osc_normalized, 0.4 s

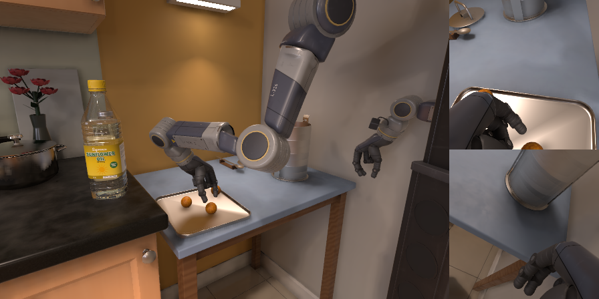R 258 -104 108, -16 -5 -99, 95 26 -17, 25, tips 15 26 124, 23 67 125, 6 67 125, -10 40 66, -21 39 59. L 265 424 64, -35 -22 -91, -80 58 17, 32, tips 15 -14 125, 15 -79 125, 6 -44 74, -10 -40 66, -22 -39 59. Base. Camera -450 499 403, 95 -16 -26, -17 -99 0

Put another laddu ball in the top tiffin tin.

[0.000, 0.000, 0.000, 0.000, 0.000, 0.000, 0.47, 0.000, 0.000, 0.000, 0.000, 0.000, 0.000, 0.000, 0.000, 0.000, 0.000, 0.000, 0.000, 0.000, 0.000, 0.000, 0.005, -0.004, -0.040, 0.004, -0.005, 0.000, 0.36, 0.000, -0.015, 0.000, 0.000, 0.016, 0.000, 0.000, 0.000, 0.000, 0.000, 0.000, 0.000, 0.000, 0.000, 0.000, 0.000, 0.000, 0.000]
